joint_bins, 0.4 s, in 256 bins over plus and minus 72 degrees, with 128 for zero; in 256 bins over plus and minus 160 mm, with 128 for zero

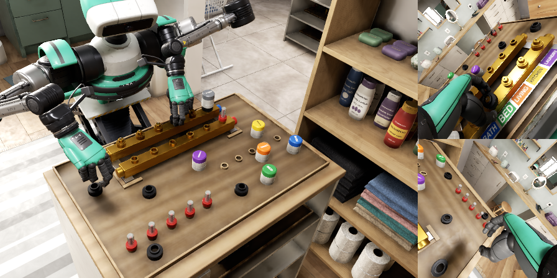R joints 111 67 -66 97 89 -81 11, 581 -298 1023, 0 0 -100, 94 35 0, 28, tips 15 25 124, 24 68 125, 6 68 126, -10 40 66, -21 39 59. L joints 148 49 -105 141 84 -69 78, 398 50 942, -1 -1 -100, -95 31 0, 47, tips 15 -16 124, 23 -78 126, 6 -78 126, -10 -40 66, -21 -39 59. Torso joints 132. Base. Camera 1216 -487 1707, -57 49 -66, 60 80 6

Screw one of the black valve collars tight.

128 128 128 128 128 128 128 72 128 128 128 128 128 128 128 128 128 128 128 128 128 128 128 135 92 126 109 152 93 205 125 128 128 128 128 128 128 128 128 128 128 128 128 128 128 128 128 128 128 128
